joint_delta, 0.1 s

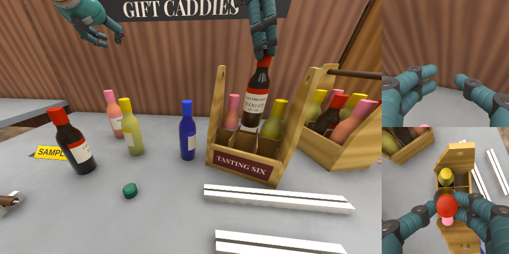R joints 116 36 -98 60 112 -103 -112, 530 -151 297, -15 -29 -94, -91 41 2, 18, tips 0 -18 145, 12 18 146, -12 16 147. L joints 91 71 -79 107 -149 60 -5, 659 262 331, 91 9 -41, 10 -99 0, 22, tips 0 20 145, 12 -19 147, -12 -19 146. Torso joints 482. Base. Head 2 29. Camera 199 2 284, 88 2 -48, 3 -100 0

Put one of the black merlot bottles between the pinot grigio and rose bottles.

R487499503506497509505485t500524489i500479491m500479491 L499500500501499500501499t500500500i500499500m500500500 E500500
